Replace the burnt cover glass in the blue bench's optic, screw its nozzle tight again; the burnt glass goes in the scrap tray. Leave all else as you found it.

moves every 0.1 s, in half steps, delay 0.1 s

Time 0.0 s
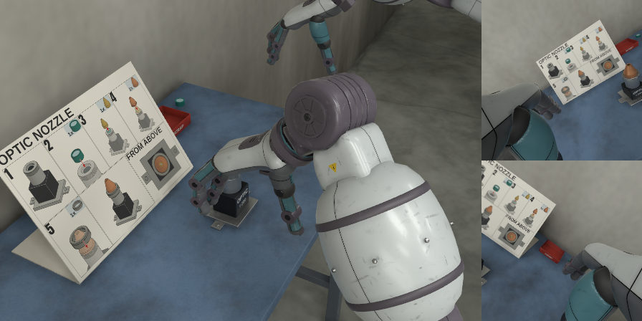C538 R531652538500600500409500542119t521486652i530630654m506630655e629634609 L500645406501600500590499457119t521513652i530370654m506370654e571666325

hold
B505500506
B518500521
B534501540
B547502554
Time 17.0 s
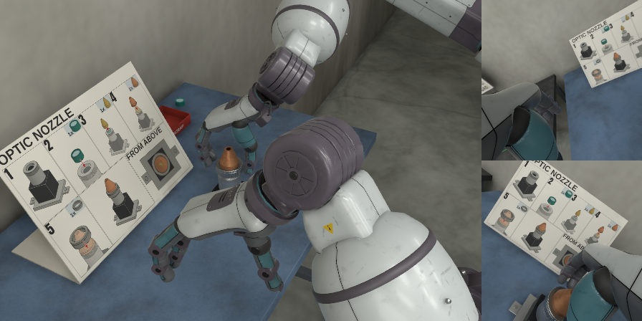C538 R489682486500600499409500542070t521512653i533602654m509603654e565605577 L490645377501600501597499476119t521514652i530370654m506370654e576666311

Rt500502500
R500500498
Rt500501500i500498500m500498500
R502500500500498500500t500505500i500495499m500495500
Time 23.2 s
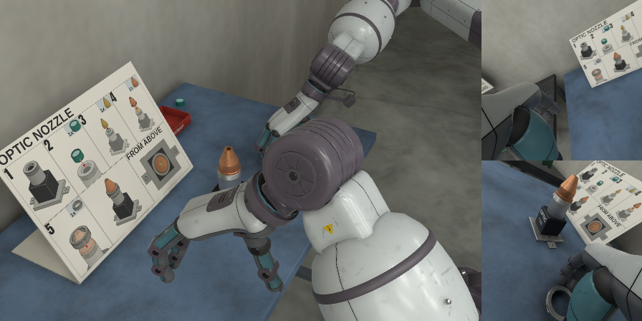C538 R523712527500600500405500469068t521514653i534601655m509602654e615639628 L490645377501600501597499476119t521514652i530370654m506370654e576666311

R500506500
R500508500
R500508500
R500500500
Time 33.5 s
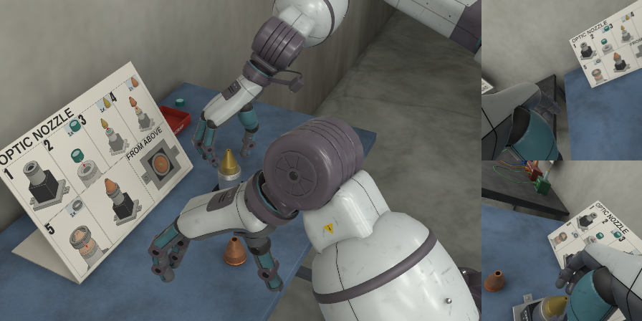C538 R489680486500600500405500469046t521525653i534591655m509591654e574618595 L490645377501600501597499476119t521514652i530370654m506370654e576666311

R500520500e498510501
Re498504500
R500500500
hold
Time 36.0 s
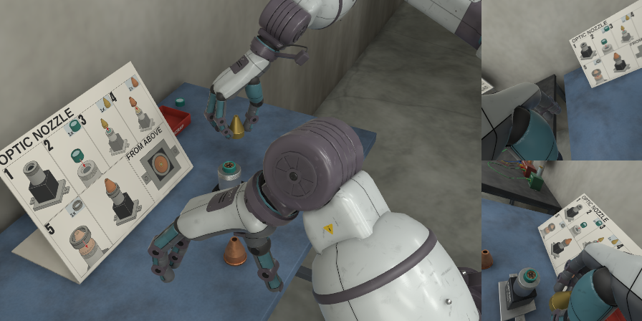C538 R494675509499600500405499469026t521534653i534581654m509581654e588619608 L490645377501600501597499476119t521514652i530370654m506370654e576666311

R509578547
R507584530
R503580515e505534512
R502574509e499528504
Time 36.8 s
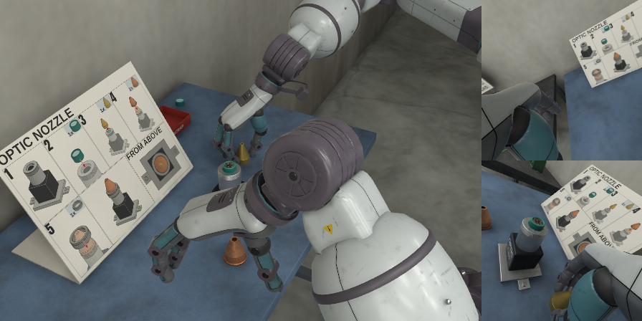C538 R496704519500600500405500469026t521534653i534581654m509581654e594634616 L490645377501600501597499476119t521514652i530370654m506370654e576666311

R500538500
R502532500
R500522500
R500516500
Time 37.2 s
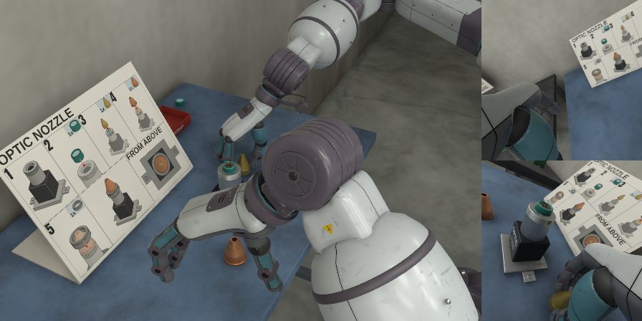C538 R496711519500600500405500469026t521534653i534581654m509581654e593638616 L490645377501600501597499476119t521514652i530370654m506370654e576666311

R500508500
Rt502514497
hold
R500500500
hold
Rt501507498i499497499m500497499
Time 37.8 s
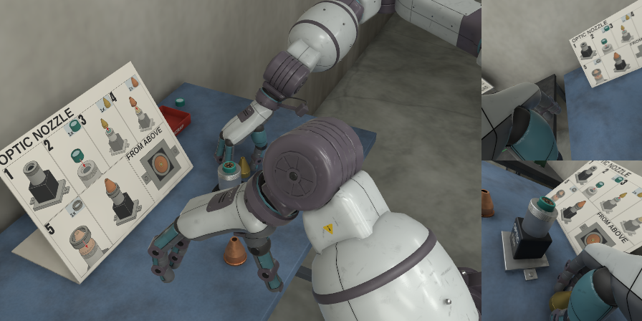C538 R496712519500600500405500469027t521534653i534581654m509582654e593638616 L490645377501600501597499476119t521514652i530370654m506370654e576666311

Rt499500500i500500501m500500501
Rt500499500i500501500m500501500
hold
R500502500t500499500i500501499m500501499
Ri500501500m500501500
R500494500t500495500i500505500m500505500
R500484500t500492500i500509500m500509500e500484498
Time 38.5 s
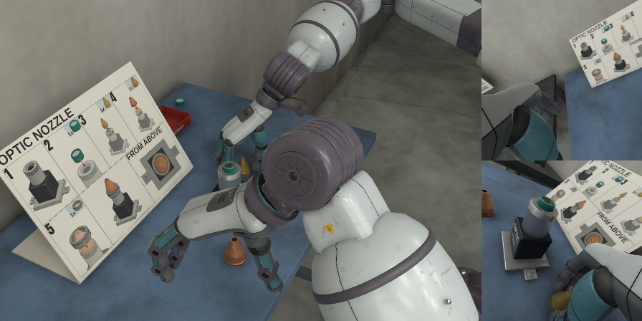C538 R496712519500600500405500469031t521532653i534583654m509583654e593638616 L490645377501600501597499476119t521514652i530370654m506370654e576666311

R500470500t500490500i500511500m500511500
R500456498t500490500i499511500m500510500
R500446498
R499434498
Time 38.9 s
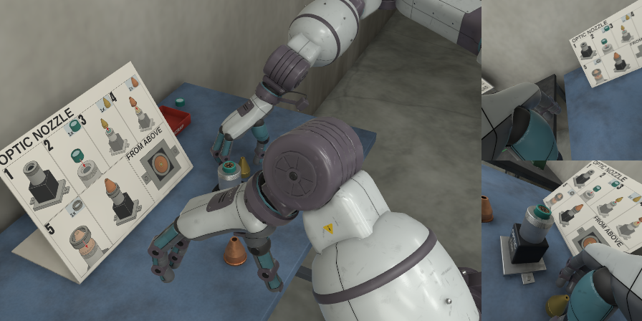C538 R496706519500600500405500469056t521520653i534596654m509596654e594634616 L490645377501600501597499476119t521514652i530370654m506370654e576666311

R497424493500500502500i500501500e503462497
R497414487e502454492
R492406471e490450483
R490412455500500500500e474456471
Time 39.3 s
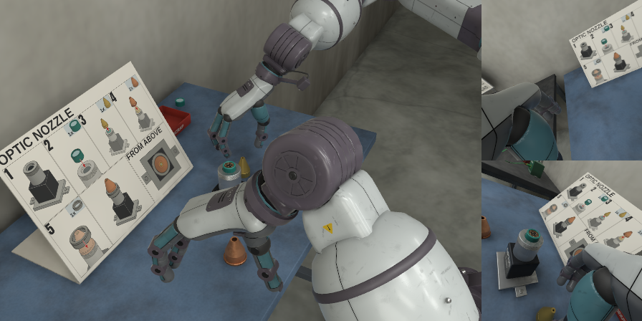C538 R495690517498600500405498469060t521518653i533598654m509598654e594626614 L490645377501600501597499476119t521514652i530370654m506370654e576666311

R483424432e458458459
R481452415500500500500e446466450
R477472408500500502500e440472443
R476488412e440480441
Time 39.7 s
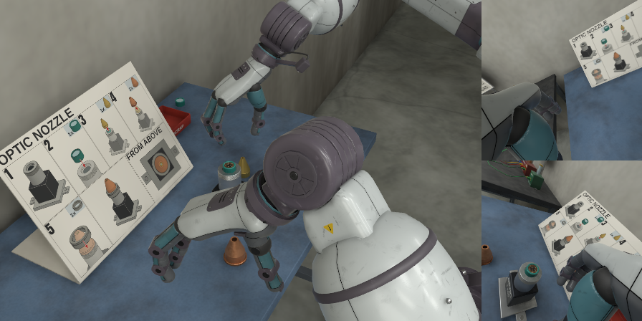C538 R493677505498600499405498469060t521518653i533598654m509598654e587620608 L490645377501600500597499476119t521514652i530370654m506370654e576666311

R481498424e447490446
R485500441500500502500e461492458
R493500461
R498500483
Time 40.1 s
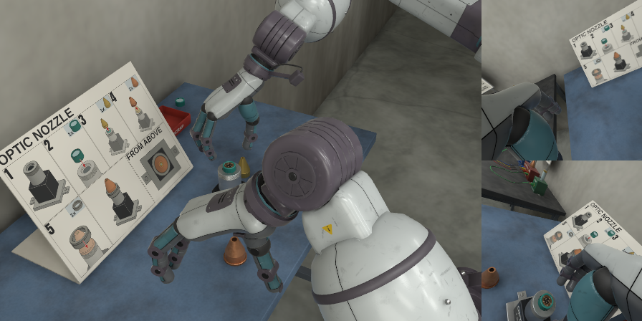C538 R489676489498600500405498469060t521518653i533598654m509598654e576617596 L490645377501600500597499476119t521514652i530370654m506370654e576666311

hold
hold
hold
hold
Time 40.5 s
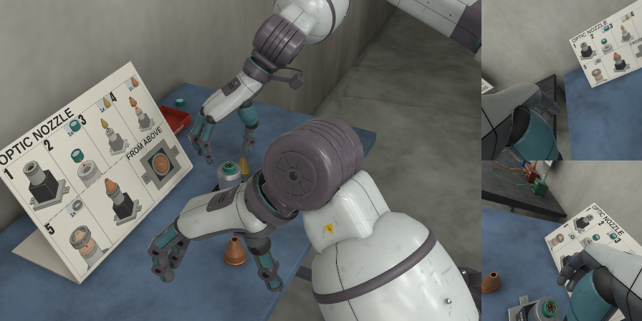C538 R488676488497600499405497469060t521518653i533598654m509598654e575617596 L490645377501600501597499476119t521514652i530370654m506370654e576666311

Rt500497500i499505501m500495498
Rt500487501i496515502m498475485
Rt501480501i493520501m498460462
Rt501478500i493522498m500466453
Rt500482498i492514497m501484462
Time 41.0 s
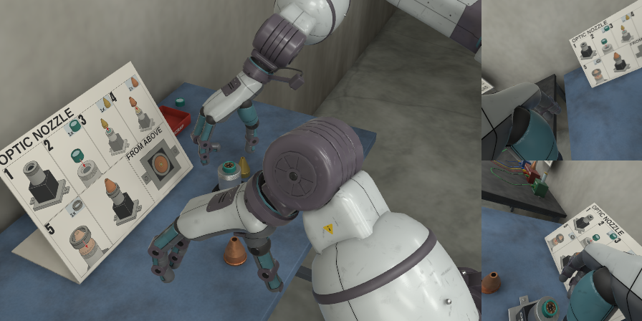C538 R488676488497600499405497469066t521505654i529613656m507570635e575617596 L490645377501600501597499476119t521514652i530370654m506370654e576666311

Rt500489497i495509497m501498480
Rm501499490
Rt500498499m500500495
hold
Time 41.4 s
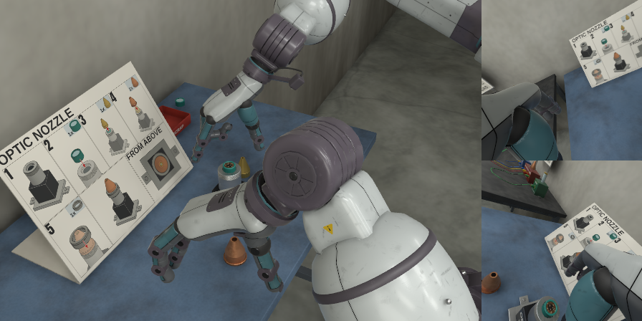C538 R488676488497600499405497469084t522487652i522629653m508554595e575617596 L490645377501600501597499476119t521514652i530370654m506370654e576666311

hold
R500502500t500508502i500492502
R500506498t500512502i500488502
R500510498t500514501i499487501
R500512500t500512500i500489500
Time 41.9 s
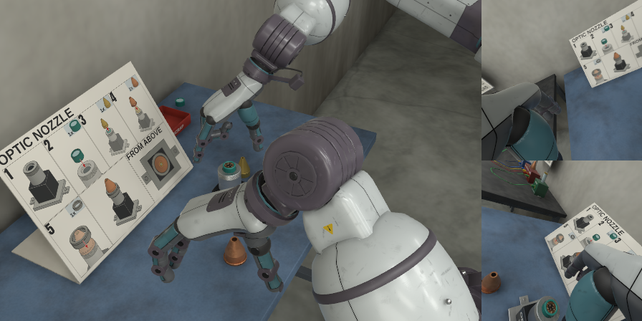C538 R488677487497600499405497469071t521496653i522619655m508555593e575617596 L490645377501600501597499476119t521514652i530370654m506370654e576666311

R500512500t500510500i500490500
R500512500t500510500i500490500
R500512500t500509496i500490493
R500512500t501510489i501490488
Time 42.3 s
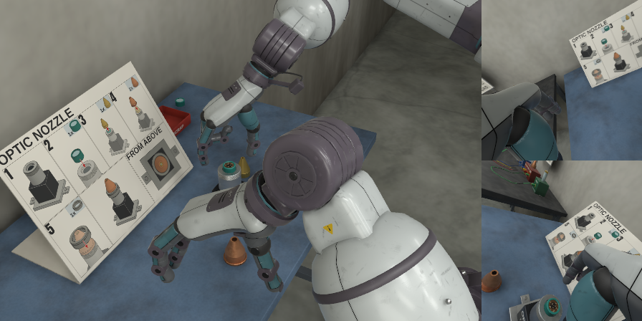C538 R488679487497600499405497469050t522510653i522605654m508555593e575619596 L490645377501600501597499476119t521514652i530370654m506370654e576666311

R500512500t502510484i502491484
R500512500i503492488
R502512500t501506490i502491493
R502512500t501506495i501497497
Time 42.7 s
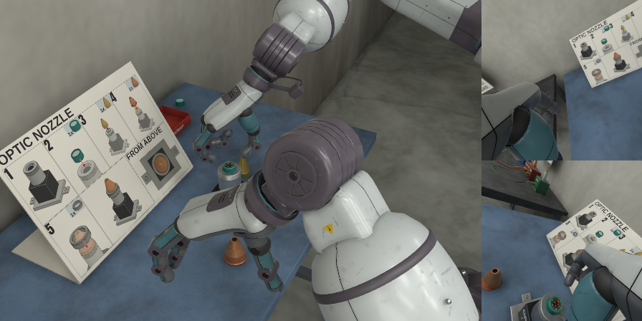C538 R488681487497600499405497469031t524522637i524591636m508555593e575620596 L490645377501600501597499476119t521514652i530370654m506370654e576666311

R500512500i500497499
R500514500i500498500
R500514500t500501500
R500512500t500503500
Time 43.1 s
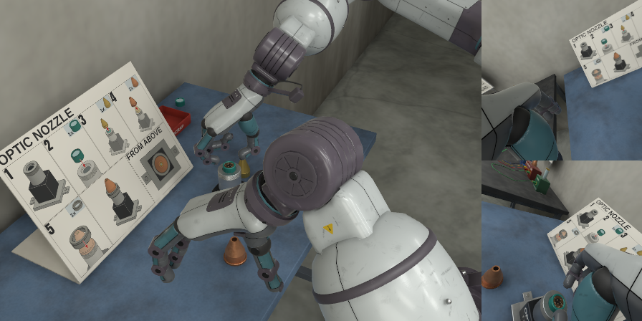C538 R489684487497600499405497469023t524527633i525587635m508555593e574621596 L490645377501600501597499476119t521514652i530370654m506370654e576666311

R500510500t500502500i500499500m500500499
R500512500t500504499i501496499m500500497e501500502
R500512500t499500500i500499500m501500500
R500512500t500501500i500501500m500500501
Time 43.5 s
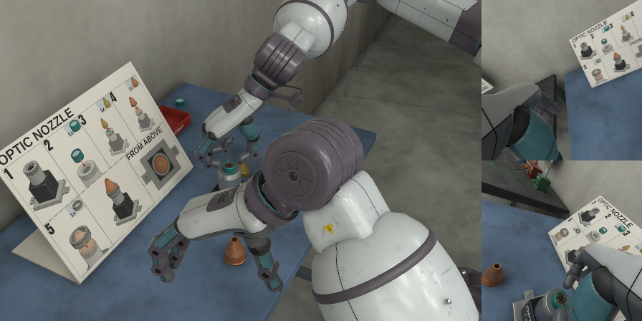C538 R489686487497600499405497469019t524530633i526584635m508555591e574622596 L490645377501600501597499476119t521514652i530370654m506370654e576666311

R500512500
R500512500
R500510500
R500500500t500499500
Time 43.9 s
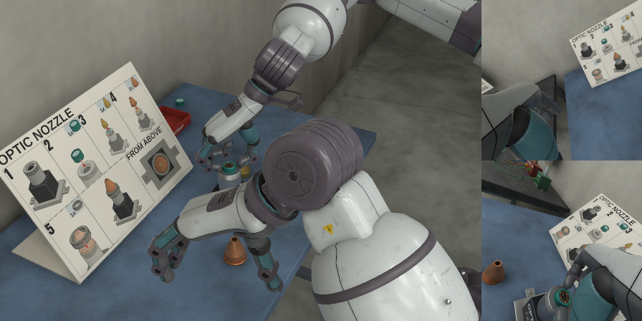C538 R489688487497600499405497469019t524531633i525586635m508555593e574623596 L490645377501600501597499476119t521514652i530370654m506370654e576666311

Ri500500501
hold
hold
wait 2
Rt500501500i500498500
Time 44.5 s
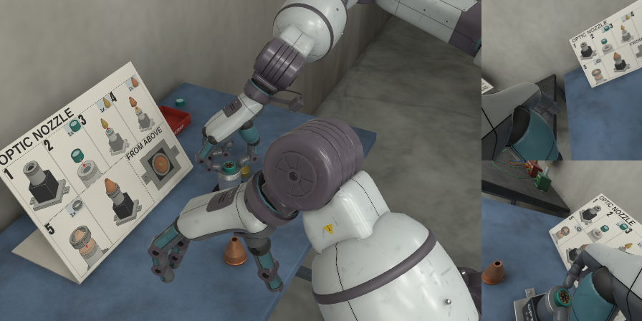C538 R489688487497600499405497469020t524530633i525586635m508555593e574623596 L490645377501600501597499476119t521514652i530370654m506370654e576666311

R500504500t500505500i500495500
Rt500508500i501492500
Rt500511500i501490500
Rt500506500i500499500
Rt500498499i500499499m500500499
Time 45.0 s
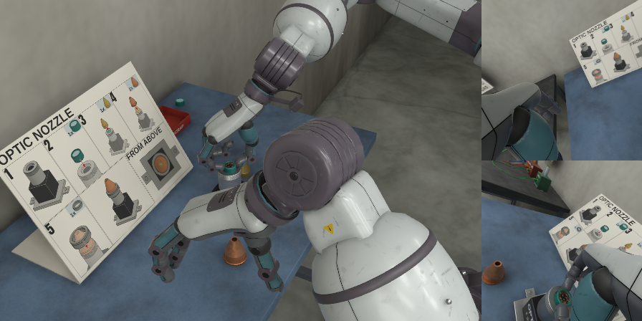C538 R489688487497600499405497469011t524536634i526580636m508555593e574623596 L490645377501600501597499476119t521514652i530370654m506370654e576666311

Rt501500498i501496498m500499496
R498504500t501502498i501493497
Rm500500496
Rt500506498i501493498m501500496
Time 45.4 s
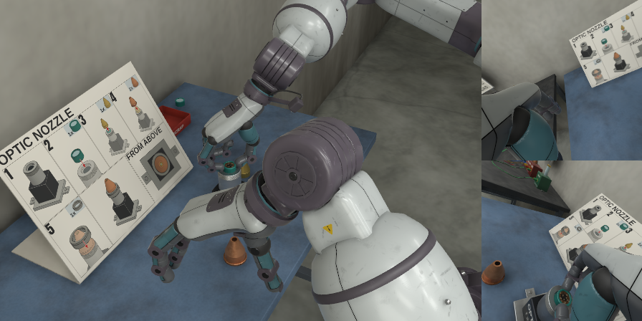C538 R488688487497600499405497469011t525535632i526579634m508554589e574623596 L490645377501600501597499476119t521514652i530370654m506370654e576666311

Rm501500496
Rm500500496
Rm500500496
hold
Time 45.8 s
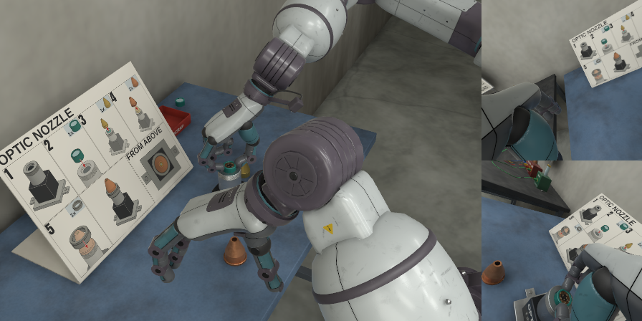C538 R488688487497600499405497469010t524536632i526579635m509554584e574623596 L490645377501600501597499476119t521514652i530370654m506370654e576666311

R500500500m500500496
R500494500
R500482500
R501468506m500502499
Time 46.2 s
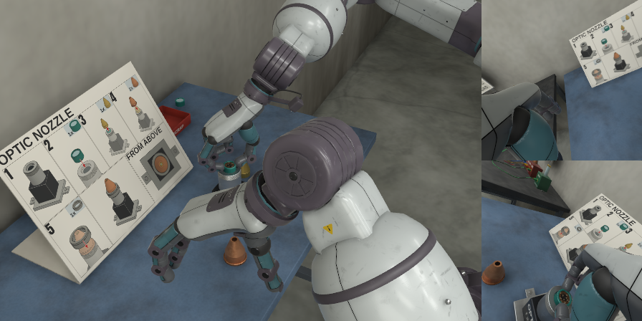C538 R488687487497600499405497469010t524536633i526579635m509554580e574623596 L490645377501600501597499476119t521514652i530370654m506370654e576666311

R502458517
R501460537500498500500e527484523
R502468562e542490539
R504480585500498500500e554498550
